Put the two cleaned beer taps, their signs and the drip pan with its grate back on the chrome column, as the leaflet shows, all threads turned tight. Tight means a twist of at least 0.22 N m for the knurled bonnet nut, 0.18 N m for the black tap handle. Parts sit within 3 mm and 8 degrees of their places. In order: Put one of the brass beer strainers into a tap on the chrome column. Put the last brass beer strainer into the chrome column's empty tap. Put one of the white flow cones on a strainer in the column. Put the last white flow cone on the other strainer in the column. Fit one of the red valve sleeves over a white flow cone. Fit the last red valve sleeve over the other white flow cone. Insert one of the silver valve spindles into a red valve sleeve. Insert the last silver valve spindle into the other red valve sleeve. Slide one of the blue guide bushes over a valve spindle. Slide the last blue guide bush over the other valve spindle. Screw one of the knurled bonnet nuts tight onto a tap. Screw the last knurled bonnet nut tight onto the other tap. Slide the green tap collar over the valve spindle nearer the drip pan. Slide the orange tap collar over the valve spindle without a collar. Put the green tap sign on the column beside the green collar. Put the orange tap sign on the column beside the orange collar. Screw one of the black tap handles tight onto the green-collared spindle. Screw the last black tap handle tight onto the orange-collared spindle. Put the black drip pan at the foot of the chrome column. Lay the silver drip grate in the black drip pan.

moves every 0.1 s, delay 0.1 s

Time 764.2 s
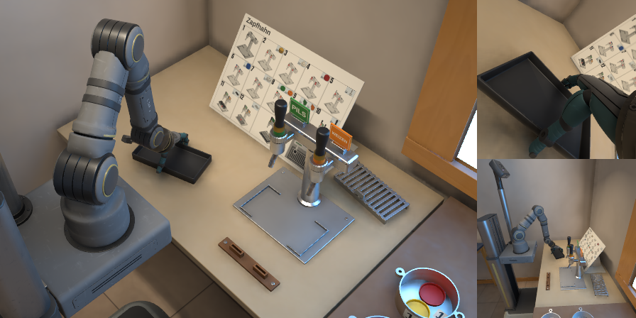C547 R453793526500600500548500588081t513473594i518597599m504596602e439670487

Ri500501500m500495503
Rm500495503
Rm500495501
Rm500495501
Rt500502501i500496502m500499500
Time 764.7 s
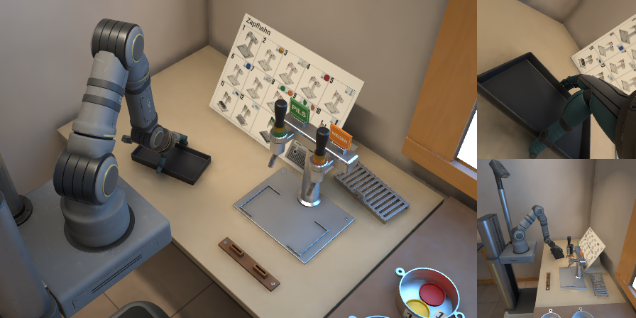C547 R453793526500600500548500588081t513473593i518598600m504589605e439670486

Rt500506503i500492503m500498500
Rt500511506i499489504m500496501
Rt500511506i499490503m500494501
Rt500510505m500493501
Rt499509504i500490504m500490501
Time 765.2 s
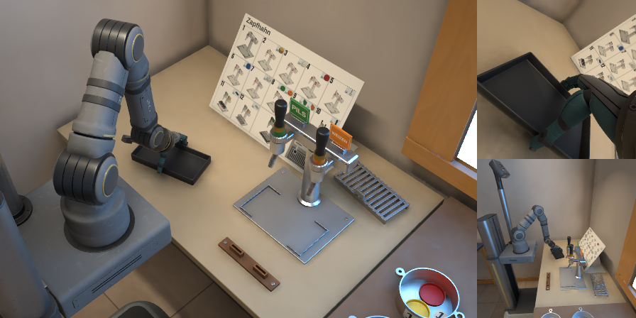C547 R453793526500600500548500588081t514480598i518592602m504590605e439670486

Rt498507502i500489504m500489501
Rt497506502i500488504
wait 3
R500497500t497505501m500489501
R501488499
R503477498
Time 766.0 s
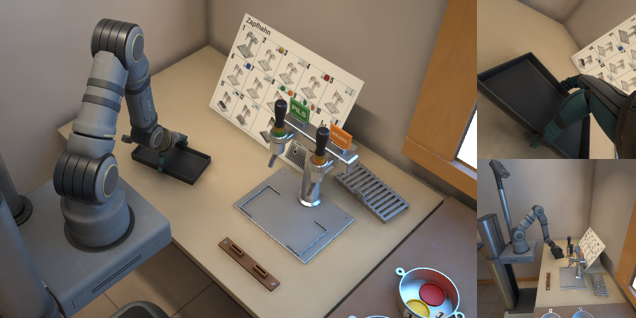C547 R453792526500600500548500588081t513481599i518593602m503590605e439669486

R516470490500501500500
R530470481501502501500t497503501i500487504m501488501
R544477471501504501500
R552485466501505500500
R555492463501506499500
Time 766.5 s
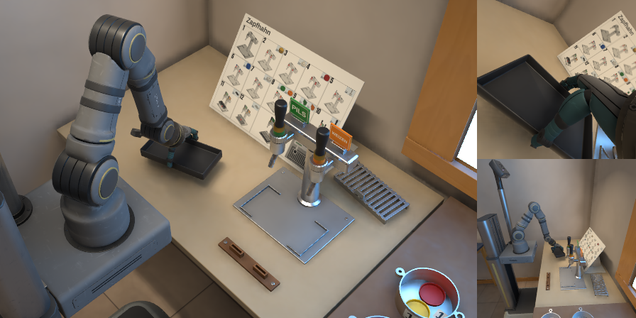C547 R466782518499600501551499586081t513481598i519592602m504589605e444660473

R555496461501507498500
R553498459501507498500
R551499457501508497500
R549500454501508497500
R547501452501507497500
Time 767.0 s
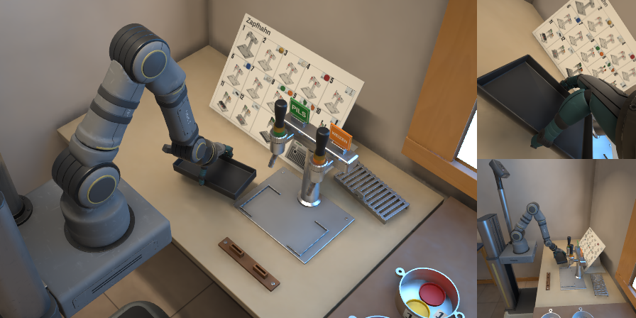C547 R488781500503600503560496580081t513481598i519592603m504589605e455660464

R546501451502507497500t499504501i499486504m500487501
R546501452502507496500
R548501454501507496500
R551500458501506497500
R555499465500506497500
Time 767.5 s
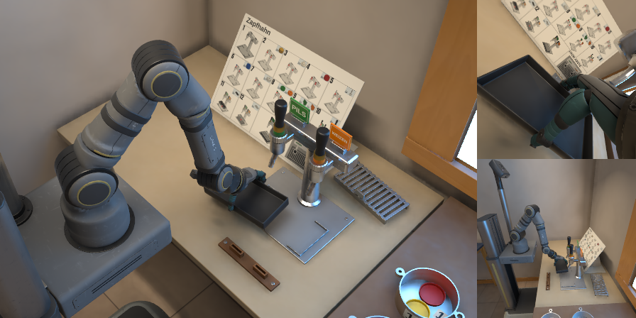C547 R508781480508600504567491574081t514481599i519592603m503589605e465663454

R557499473500506497500
R551502486500505498500
R542503497500503498500
R525503503
R512501503500501499500
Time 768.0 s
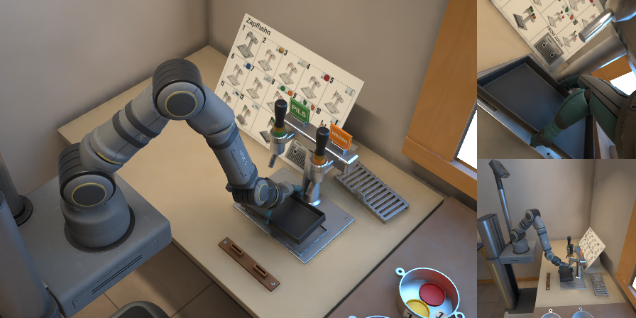C547 R528782473511599504571489570081t514481599i519592603m503589605e472668450

hold
hold
hold
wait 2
R499500501
hold
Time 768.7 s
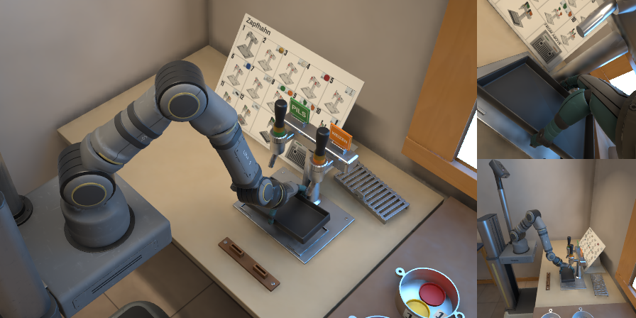C547 R529783474512599504572489569081t514481599i519592603m503589605e472669450

hold
hold
R502506501505498504500e508508496
R504513501508497507500e515516490
R504517501508498507500
R502515500t497504501i498486504m502488501
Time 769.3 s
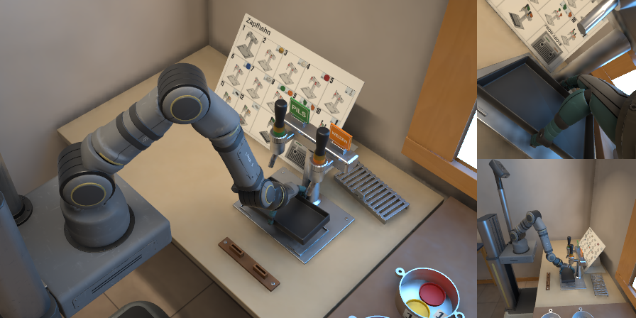C547 R529785474507599510571488570081t514481599i519592603m503589605e476673448

R498509503502500501500
R495504505
R496503504502500502500
R498504501503500503500
R499504496503500504500
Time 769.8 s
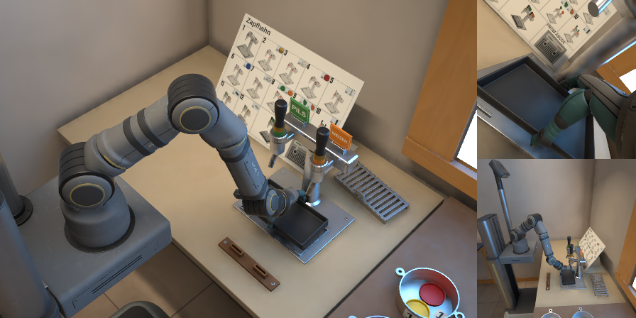C547 R529789476504599513571488570081t513481599i518592603m504589605e478675448

R497503495
R498503496497500505500
R500504498494500507500
R503504501493500507500
R503503501
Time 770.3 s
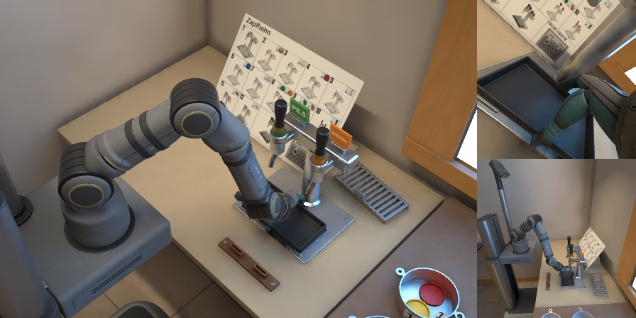C547 R528791474496599512572495570081t514481599i518592603m504589605e478676447

R503501501
R502500501499500501500
hold
hold
hold
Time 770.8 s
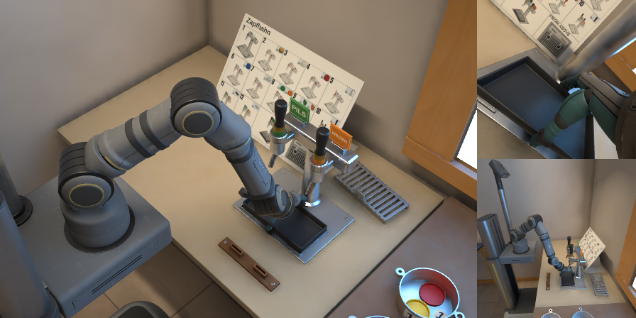C547 R528791474493599509572499570081t514481599i518592603m504589605e478676448

Rt497503502i499489503m500491501
R500501500t498501500i500496501m500497500
Rt500500499i500501500m500501500
Rt500500499i500502499m500502499
Rt500499499i500501499m500502499
Rt499498499i500500499m501502499
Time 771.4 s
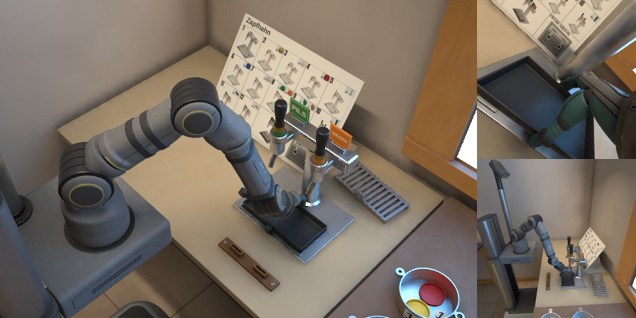C547 R528792474493599509572499570081t515479597i518595601m503591605e478676448

Rt498495497i500506496m501507496
Rt497495496i499507495m500509494
Ri499505497
hold
R500498500t500501501
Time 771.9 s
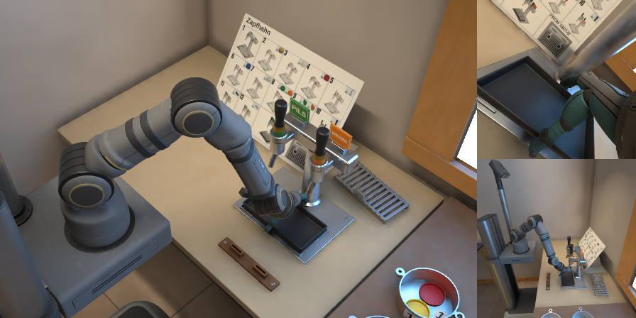C547 R528792474493599508572499570081t512473593i518601597m504600599e478677448

R500488500t500502502
R499476499
R492467492500504499500t500502501
R484463485500508499500t500503502
R480462482499515498500
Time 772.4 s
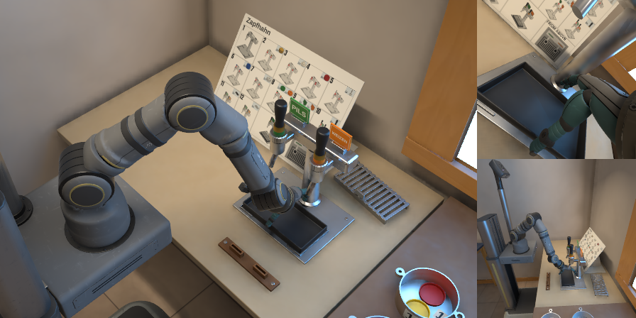C547 R527784473494599509573499568081t512476595i517601597m504601598e472668446

R481461483498519498500
R485461486498523498500
R488460488498524498500
R491459489497524498500
R492458489497524499500
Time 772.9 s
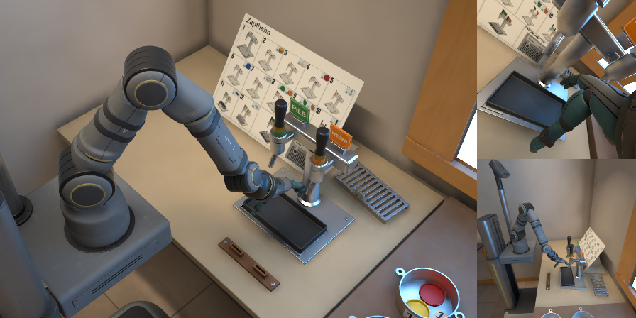C547 R520767466500600507590497543081t512478597i517601597m504601598e454654446

R494455488497524500500
R496451486497524501500
R499445483498523502500
R500440481498523503500
R500436479500524503500
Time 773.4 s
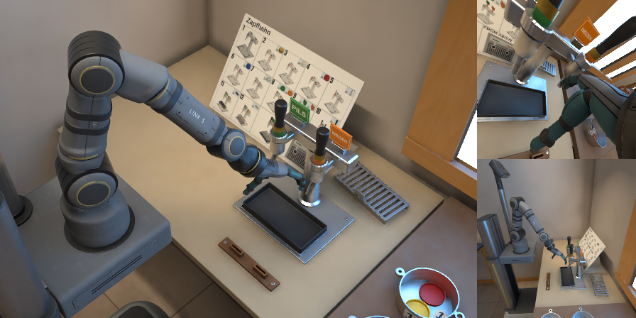C547 R518746460501600503600498509081t512478597i517601597m503601598e433647440

R500434479500524503500
R501433480501524503500
R501433481501523503500
R501433482502523503500
R501436483503523503500
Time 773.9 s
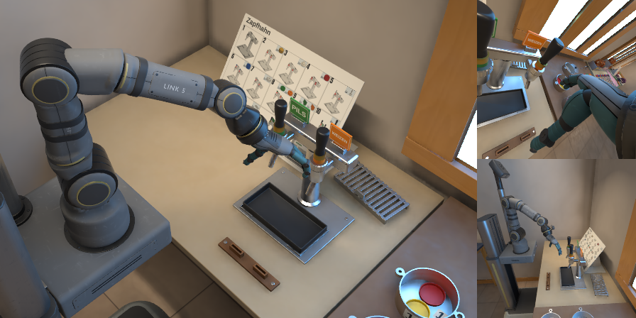C547 R518718452498600505597503474081t512478597i517601597m503601598e419647434

R501442486503522503500
R500452489502518502500
R500469493501512502500
hold
hold
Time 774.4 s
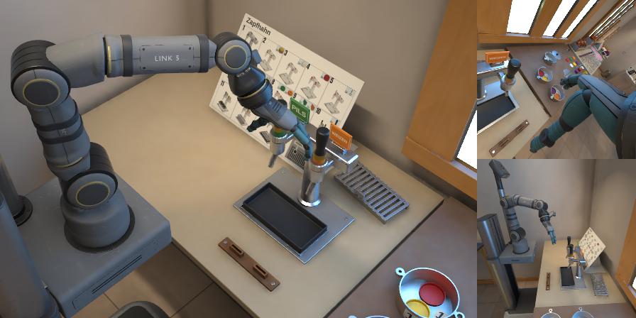C547 R517696447497600509586507449081t512478597i517601597m503601598e419647435

hold
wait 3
R502501500
hold
hold
hold
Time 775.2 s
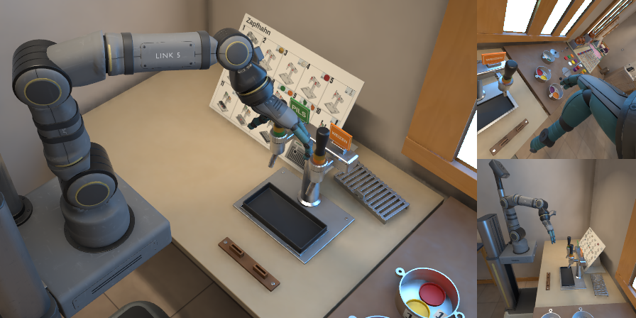C547 R518696446497600509586508449081t512478597i517601597m503601598e419647435

hold
Ri500499500
Rt501503502i501497502m500498501
Rt502506504i502493505m501495504
Rt501509506i502490506m502491506
Rt502509505i502491505m502490506
Ri501494503
Rt499504501
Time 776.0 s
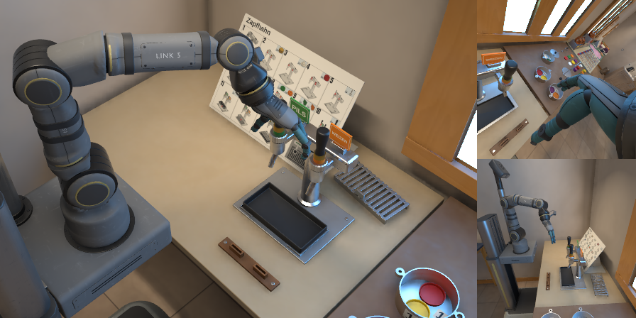C547 R518696446497600509586508449081t514487602i520591603m505592604e419647435

hold
Rt498501500
B503500500
B511501500
R502500501 B524503500
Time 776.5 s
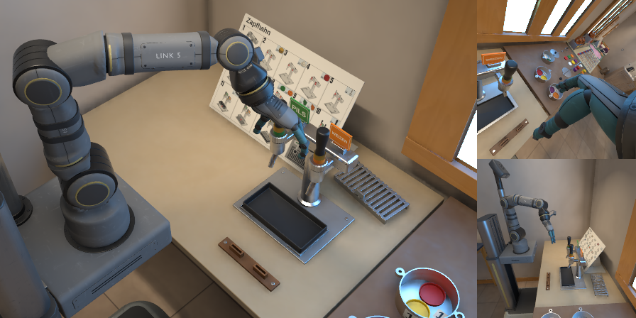C547 R518696447497600509586507449081t513490603i520589604m506590605e420647436

B537505500
B548506500
B557507500
B564508500
B568509500
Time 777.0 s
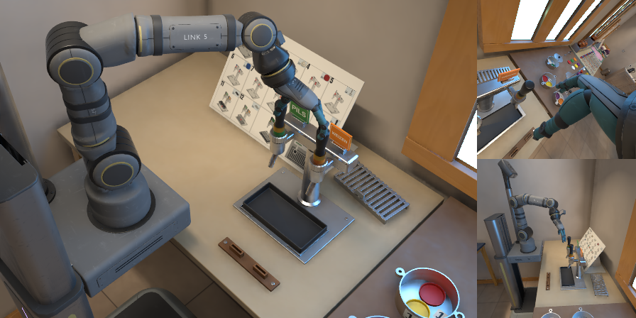C547 R532696464497600509586508449081t513490603i520589604m506590605e436647455

B570509500
B569508500
B564507500
B557507500
B549506500
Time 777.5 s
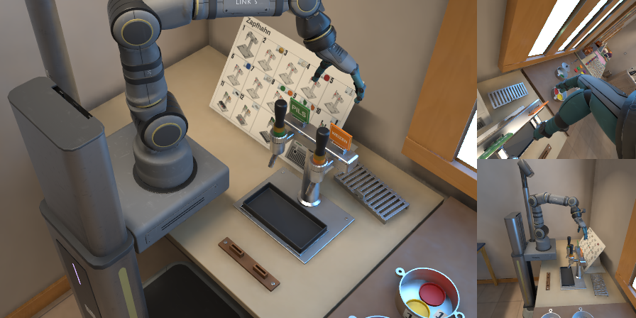C547 R554697491497600509586508449081t513490603i520589604m506590605e457647481

B538505500
B526503500
B513502500
hold
hold
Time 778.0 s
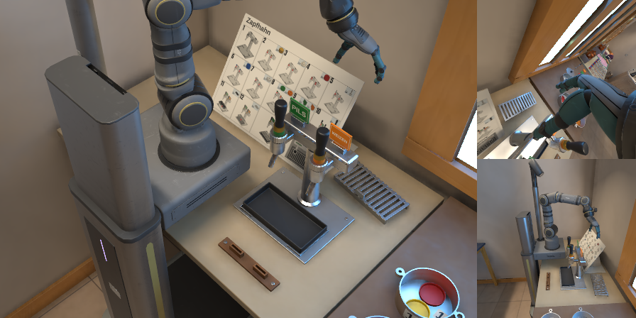C547 R563697502497600509586508449081t513490603i520589604m506590605e464647490

hold
hold
hold
hold
R503513500500505501500t500505501i500498500m500498500
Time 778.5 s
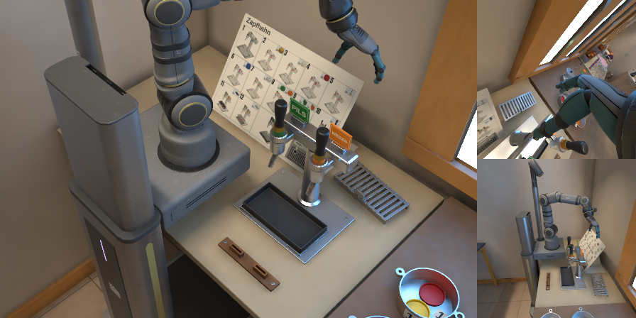C547 R563696502497600509586508449081t513490603i520589604m506590605e464647490

R505526499501511501500t500512501i500493501m500493500
R507542499501518502500t500516501i500488501m500488500
R509549498502521502500t500514501i500486501m500488500
R509554498502523502500t500513500i500488500m500488500
R510555497502524501500t500513500i500489500m500488500
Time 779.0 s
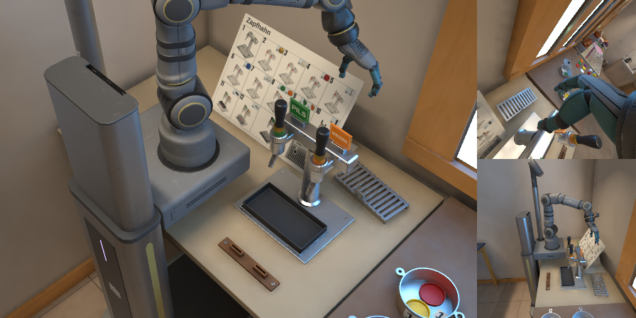C547 R565710501497599512573510433059t513505605i520575606m505578605e472646494

R509554497502524501500t500512500i500490500m500488500
R509553497502524501500t500512500i500488500m500488500
R509552496503524501500t500510500i500488500m500488500
R509551495503524501500t500502500m500491500
R509549494503524500500t500503499i500497499m500497499
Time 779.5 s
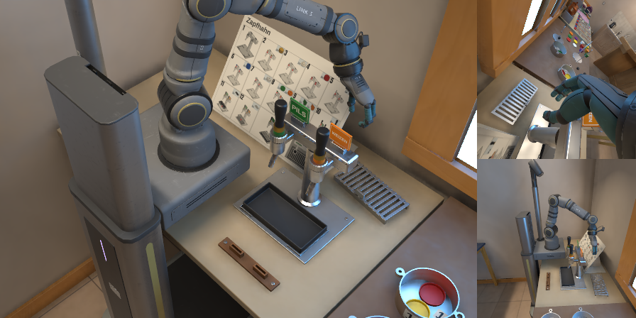C547 R569733500500599516545514412025t513522605i520559606m505560605e488649499

R508547494502524500500t500501500i500497500m500498500
R507545493502523500500t500501500i500498500m500499500
R507543492502523501500t500506498i500496499m500496499
R506541491502524501500t500501500i500498500m500498500
R505538491502524501500t500502500i500498500m500499500
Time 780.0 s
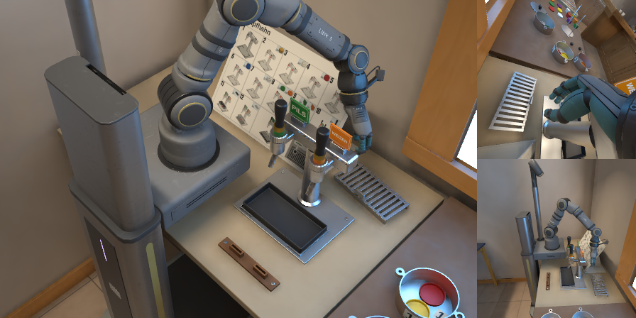C547 R572753497505598518511518402017t513525604i520554605m505555605e503657505

R504535491502524501500t501505499i499497499m500498499
R503531491503523501500t500499500i500499500m500499500
R503526492502524501500t500505499i500498499m500497499
R503522492502524501500t499497501i501502501m500500501
R504518494501524501500t500502500i500499500m500499500
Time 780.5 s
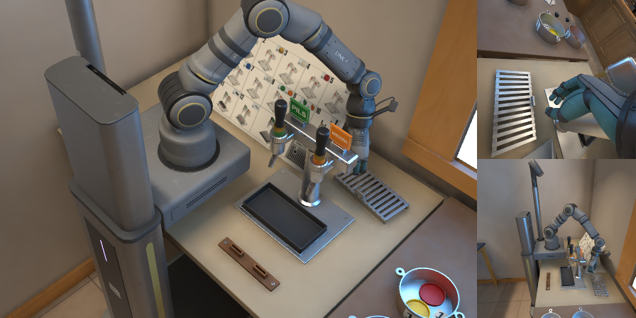C547 R574767493510598519476521405012t513528603i520551605m505553604e514666507

R504515495501523501500t500497501i500502501m500501501
R504511496501523502500
R504509496501524502500
R505507496501524502500
R506507497500524502500
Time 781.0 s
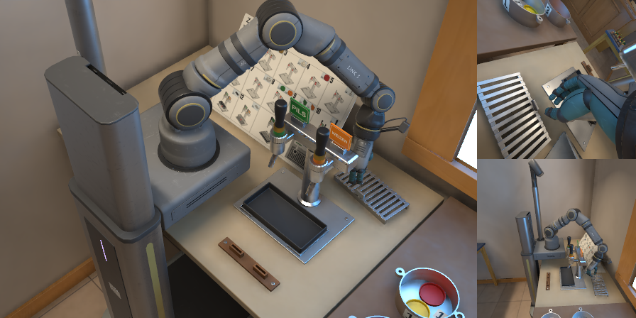C547 R576773491514598516444521420015t513526604i520553606m505554605e521674506

R506508498500523502500e514518493
R505512499500521502500
R503519499501515501500
R502524499
R500520500
